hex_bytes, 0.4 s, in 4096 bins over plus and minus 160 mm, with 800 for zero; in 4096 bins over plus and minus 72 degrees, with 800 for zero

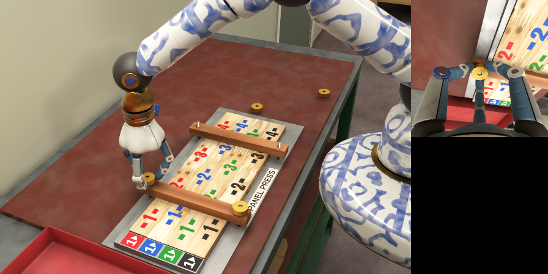R -145 649 771, 0 100 0, 75 0 -66, 26, tips 0 -20 146, 19 9 146, -19 11 146. Base. Camera 722, -2 58 81, 100 3 0

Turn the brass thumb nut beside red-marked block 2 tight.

8047FD8027FE7FCD37ECA80083B7E07B57E27C98507C27C9800800800
